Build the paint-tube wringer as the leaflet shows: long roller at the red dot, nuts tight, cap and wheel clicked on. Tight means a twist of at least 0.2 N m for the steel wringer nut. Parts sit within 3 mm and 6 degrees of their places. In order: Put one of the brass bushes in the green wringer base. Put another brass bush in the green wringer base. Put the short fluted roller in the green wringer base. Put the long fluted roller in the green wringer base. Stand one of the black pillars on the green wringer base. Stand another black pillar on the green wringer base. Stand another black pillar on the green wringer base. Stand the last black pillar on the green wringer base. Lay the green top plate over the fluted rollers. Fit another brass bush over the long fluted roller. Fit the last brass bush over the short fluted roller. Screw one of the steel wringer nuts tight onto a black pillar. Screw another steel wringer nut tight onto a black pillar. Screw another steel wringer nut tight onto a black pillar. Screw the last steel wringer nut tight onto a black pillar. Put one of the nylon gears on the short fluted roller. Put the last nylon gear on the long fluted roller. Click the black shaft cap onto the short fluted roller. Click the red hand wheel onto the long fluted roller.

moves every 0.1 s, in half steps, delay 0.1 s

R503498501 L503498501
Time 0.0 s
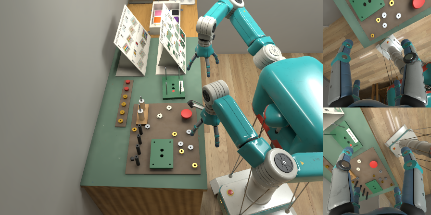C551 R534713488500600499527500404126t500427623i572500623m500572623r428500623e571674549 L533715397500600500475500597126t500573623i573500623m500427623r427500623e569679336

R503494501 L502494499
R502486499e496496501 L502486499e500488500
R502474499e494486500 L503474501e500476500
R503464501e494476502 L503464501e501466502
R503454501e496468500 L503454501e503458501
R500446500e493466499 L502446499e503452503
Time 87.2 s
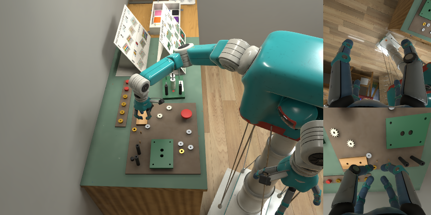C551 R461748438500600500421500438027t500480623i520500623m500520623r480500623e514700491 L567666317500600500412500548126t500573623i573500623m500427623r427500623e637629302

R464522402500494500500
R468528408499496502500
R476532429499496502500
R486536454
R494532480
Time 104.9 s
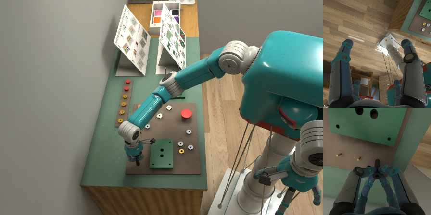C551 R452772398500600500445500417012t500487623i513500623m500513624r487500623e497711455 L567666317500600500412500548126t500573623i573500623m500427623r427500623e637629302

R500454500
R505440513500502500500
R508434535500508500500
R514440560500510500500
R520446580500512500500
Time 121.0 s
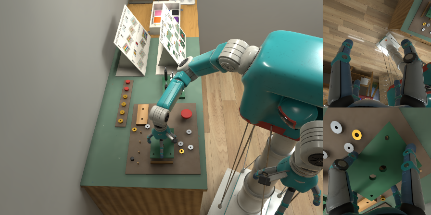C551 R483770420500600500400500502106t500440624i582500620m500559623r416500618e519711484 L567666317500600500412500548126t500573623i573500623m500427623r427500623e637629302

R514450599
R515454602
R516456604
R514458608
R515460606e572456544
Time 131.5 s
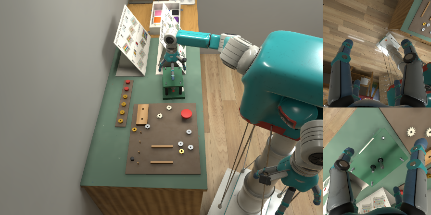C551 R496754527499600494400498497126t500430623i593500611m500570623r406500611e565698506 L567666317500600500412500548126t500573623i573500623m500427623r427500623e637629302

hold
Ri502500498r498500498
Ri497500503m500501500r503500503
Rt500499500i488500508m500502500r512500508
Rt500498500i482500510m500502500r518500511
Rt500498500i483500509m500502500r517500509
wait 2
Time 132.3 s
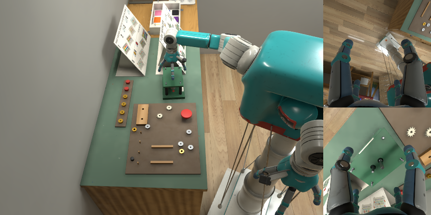C551 R496754526499600494400498497126t500428623i576500622m500573623r424500622e565698506 L567666317500600500412500548126t500573623i573500623m500427623r427500623e637629302

Ri498500501
hold
R500492500t500508500i491500500m500491500r510500501
R500482500t500512500i488500500m500488500r513500501
R494472493502498501500t500511500i489500500m500489500r512500500
R487470481502496501500t500509499i490500499m500490499r510500499
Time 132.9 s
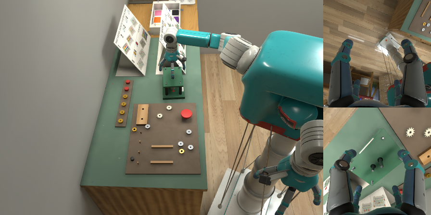C551 R496752526499600494400498497113t500437624i563500624m500563624r437500624e566697507 L567666317500600500412500548126t500573623i573500623m500427623r427500623e637629302

R475474460502492501500t500506500i490500500m500489500r510500500
R459482437501488498500t500505500i489500500m500489500r511500500
R446492422501488498500t500505500i488500500m500488500r512500500e456520491
R442502416502488501500t500506500i489500500m500489500r511500500
R443508414502486501500t500508500i489500500m500488500r511500500
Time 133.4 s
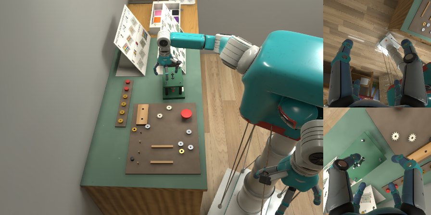C551 R488747514499600496401499489091t500446623i550500623m500550623r451500623e560698507 L567666317500600500412500548126t500573623i573500623m500427623r427500623e637629302

R444512412500486500500t500508500i488500500m500488500r512500500
R443514414500488500500t500509500i488500500m500488500r512500500
R443518414502488501500t500508500i488500500m500488500r512500500
R445520415502488501500t500512500i487500500m500487500r513500500
R445522415500488500500t500512500i494500500m500494500r506500500
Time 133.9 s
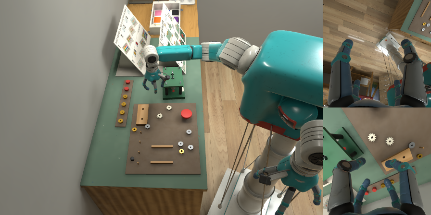C551 R472751490499600497403499477061t500458623i533500624m500533623r467500624e544704502 L567666317500600500412500548126t500573623i573500623m500427623r427500623e637629302

R444524417500488500500t500512500i494500500m500494500r506500500
R445528419502488501500i497500499m500498499r503500499
R446532418502488501500t500504499i489500497m500490497r511500497
R446534418502488501500t500503500i498500500m500498500r502500500
R448536421500488500500t500505498i495500498m500494498r505500498
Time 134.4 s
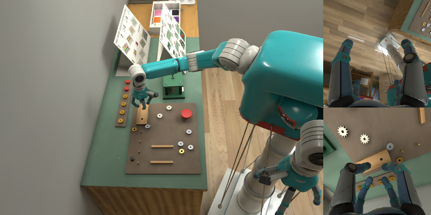C551 R455760465500600499406499465035t500473623i521500622m500521622r479500622e526709491 L567666317500600500412500548126t500573623i573500623m500427623r427500623e637629302

R450542426500488500500t500511496i488500495m500488495r512500495
R458546439502488501500t500501500i501500500m500499500r499500500
R470546455502490501500t500504499i495500498m500495498r505500498
R483538475t500497502i509500503m500509503r491500503
R495528491500496500500
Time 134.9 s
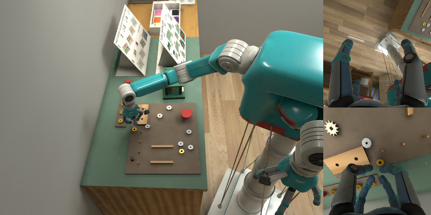C551 R444772449500600500410500456022t500479621i516500620m500515620r484500620e512713476 L567666317500600500412500548126t500573623i573500623m500427623r427500623e637629302

R500518500t500497502
hold
Rm500502501
hold
R502498501
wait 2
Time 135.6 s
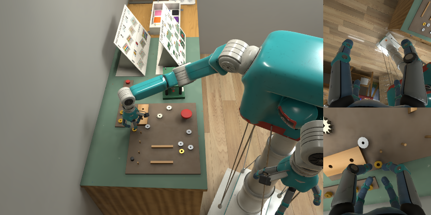C551 R444775448500600500411500455034t500476623i523500623m500523623r477500623e511714474 L567666317500600500412500548126t500573623i573500623m500427623r427500623e637629302

hold
R500514500
R499532497
R501538498
R500534500
R500524500
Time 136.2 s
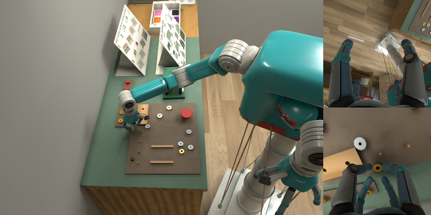C551 R444781448500600500411500455034t500476623i523500623m500523623r477500623e511715472 L567666317500600500412500548126t500573623i573500623m500427623r427500623e637629302

R502514501
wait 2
R500498500
hold
Rt500505500i497500501m500496500r503500501
Ri496500501m500495500r504500501
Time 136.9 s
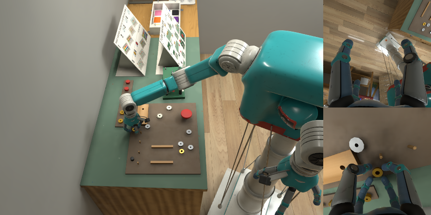C551 R444785448500600500411500455034t500476623i523500623m500523623r477500623e511716470 L567666317500600500412500548126t500573623i573500623m500427623r427500623e637629302

Rt500506500i495500500m500495500r505500500
Rt500506500i494500500m500494500r506500500
Rt500505500i494500500m500494500r506500500
Rt500506500i494500500m500494500r506500500
Rt500502499i497500499m500497499r502500499
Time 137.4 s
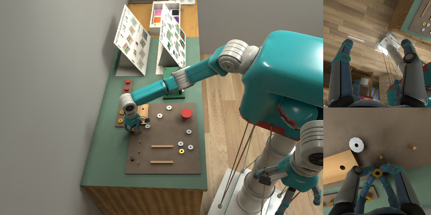C551 R444785448500600500411500455021t500484624i518500624m500518624r483500624e511716470 L567666317500600500412500548126t500573623i573500623m500427623r427500623e637629302

Rt500507496i490500495m500490495r509500495
Rt500512493i483500490m500483490r516500491
Rt500513493i481500489m500481489r518500490
Rt500506497i489500494m500490495r510500495
R501494503t500507497i488500494m500489494r512500494
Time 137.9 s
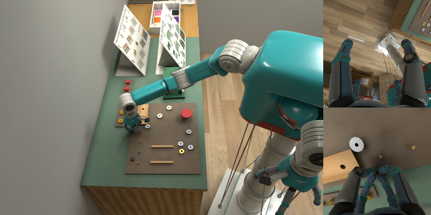C551 R444785447500600500411500455011t500489622i513500622m500513622r487500622e511716470 L567666317500600500412500548126t500573623i573500623m500427623r427500623e637629302

R503486503t500507496i487500493m500488493r513500493
R504468506t500508495i486500492m500486492r514500492
R509454513500498500500t500509494i484500491m500485491r516500491
R523440531500494500500e525490542
R536430550500492500500t500510494i483500490m500484490r517500490
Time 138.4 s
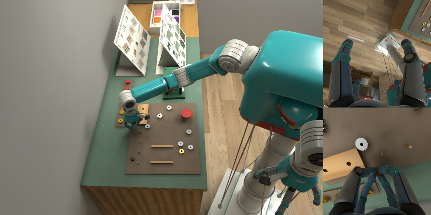C551 R444780448500600500411500455011t500489622i513500622m500513622r487500622e512714473 L567666317500600500412500548126t500573623i573500623m500427623r427500623e637629302

R547430566500490500500
R551434575500490500500
R556440579500490500500
R556446579500490500500
R559450582499490497500
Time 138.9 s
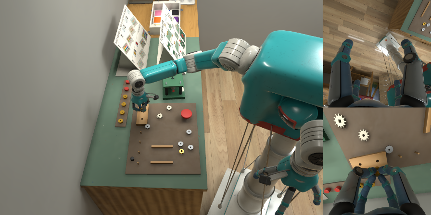C551 R457762466499600500415499447011t500488622i513500622m500513622r487500622e525708491 L567666317500600500412500548126t500573623i573500623m500427623r427500623e637629302

R558452584499490497500
R559454587500490500500
R562458586500490500500
R562462586501490498500
R561464588501490498500e571466528
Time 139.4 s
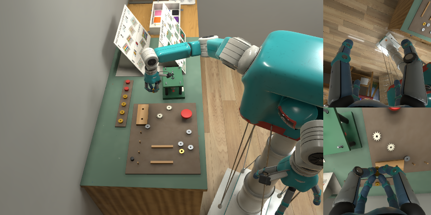C551 R473749489499600500421499439011t500488622i513500622m500513622r487500622e543698506 L567666317500600500412500548126t500573623i573500623m500427623r427500623e637629302

R562468590500490500500e570482515
R562474590498488499500e568492505
R563482588500488500500e561500497
R559490582500488500500e554504494
R545506565501490498500e538506493
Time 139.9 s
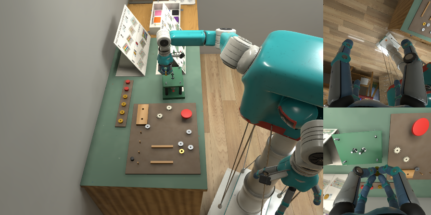C551 R488742510500600500427499432011t500488622i513500622m500513622r487500622e562693509 L567666317500600500412500548126t500573623i573500623m500427623r427500623e637629302

R531520543501494498500e519514491
R514524522e509522486
R504520506500498500500e500524487
R500512500
hold
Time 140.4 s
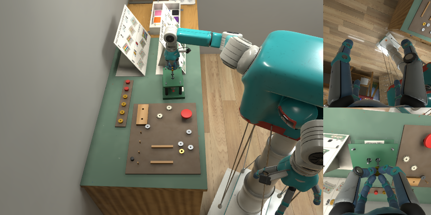C551 R497747523500600500431500427011t500488622i513500622m500513622r487500622e567697507 L567666317500600500412500548126t500573623i573500623m500427623r427500623e637629302

hold
hold
hold
R499500497
R499502497
R501506498
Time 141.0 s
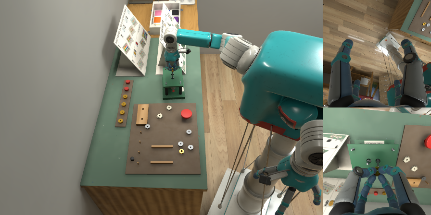C551 R497747522500600500431500427011t500488622i513500622m500513622r487500622e567697506 L567666317500600500412500548126t500573623i573500623m500427623r427500623e637629302

R500510500
R500510500
R500506500
R502504501
R502502501
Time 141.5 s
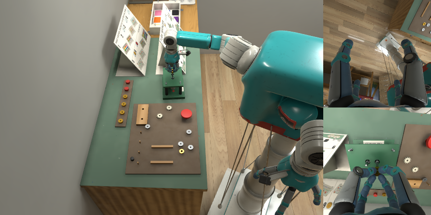C551 R496750522500600500431500427011t500488622i513500622m500513622r487500622e567698506 L567666317500600500412500548126t500573623i573500623m500427623r427500623e637629302

R500500500
hold
hold
hold
R502508501
R502520501
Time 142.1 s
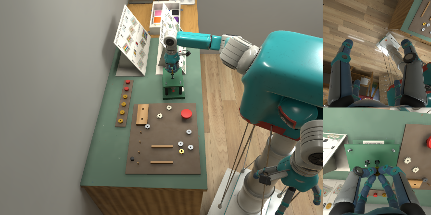C551 R496751522500600500431500427011t500488622i513500622m500513622r487500622e567699506 L567666317500600500412500548126t500573623i573500623m500427623r427500623e637629302

R500532500
R500536500
R500528500
R500518500500498500500
R502510501500484500500
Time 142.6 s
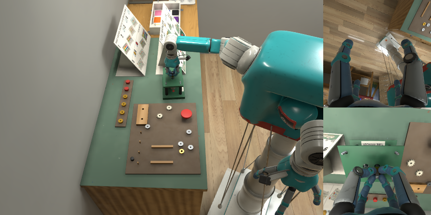C551 R497758522500600500431500427011t500488622i513500622m500513622r487500622e566701504 L567666317500600500412500548126t500573623i573500623m500427623r427500623e637629302

R502506501500476500500
R499502502500494500500
R500502500500522500500
R500504500500536500500
R500504500500534500500
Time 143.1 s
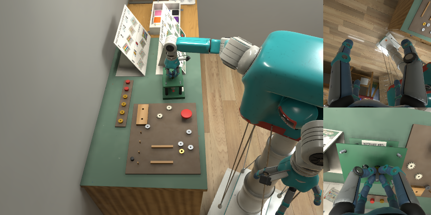C551 R496760522500600500434500425011t500488622i513500622m500513622r487500622e566702504 L568666317500600500412500548126t500573623i573500623m500427623r427500623e637629302

R500508500500508500500
R500506500500482500500e499504497
R500502500500480500500
R500500500
hold
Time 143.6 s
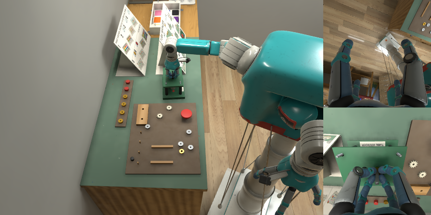C551 R497762522500600500431500428011t500488622i513500622m500513622r487500622e566703503 L567666317500600500412500548126t500573623i573500623m500427623r427500623e637629302

hold
R500502500
R500508500
hold
R502502501
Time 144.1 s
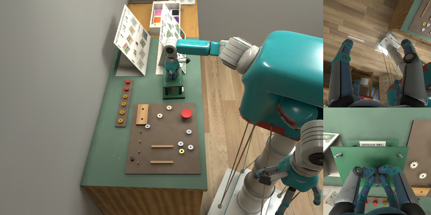C551 R496763522500600500431500428011t500488622i513500622m500513622r487500622e566704503 L567666317500600500412500548126t500573623i573500623m500427623r427500623e637629302

R501500503
hold
R500498500
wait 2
Rt500506497i489500494m500490494r511500494
Rt500496500i500500499m500501499r500500499
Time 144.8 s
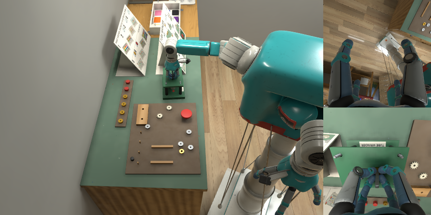C551 R496763522500600500431500428011t500488622i513500622m500513622r487500622e566704502 L567666317500600500412500548126t500573623i573500623m500427623r427500623e637629302

Rt500490501i508500501m500509501r492500501
Rt500489502i510500501m500510502r490500501
Rm500509502
Ri504500501r495500501
Rt500499500i501500500
